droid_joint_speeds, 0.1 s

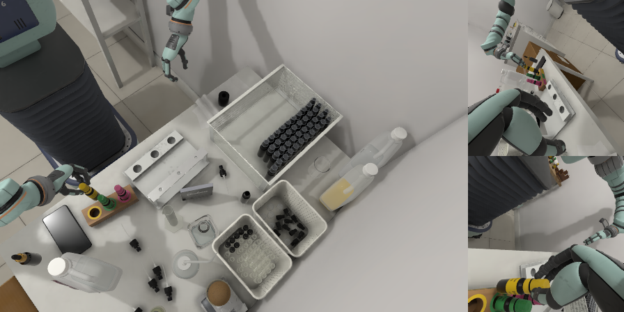R joints 78 50 -59 86 137 -80 -66, 538 -76 152, 28 20 -94, -60 80 0, 11, tips 13 25 104, 21 47 106, 5 50 106. L joints 92 112 -94 127 132 -39 -57, 424 325 182, 30 9 -95, -23 97 2, 38, tips 12 -14 104, 20 -65 105, 6 -65 105. Torso joints 186. Base. Camera 917 9 928, -23 32 -92, 66 74 9

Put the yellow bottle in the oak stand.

[-0.09, 0.01, 0.07, -0.37, 0.05, -0.07, -0.20, 1.00, 0.000, 0.000, 0.000, 0.000, 0.000, 0.000, 0.000, 0.000, 0.000, 0.00, 0.00, 0.00, 0.00, 0.00, 0.00, 0.01, 0.52, 0.000, 0.000, 0.000, 0.000, 0.000, 0.000, 0.000, 0.000, 0.000, 0.000, 0.000, 0.000, 0.00]
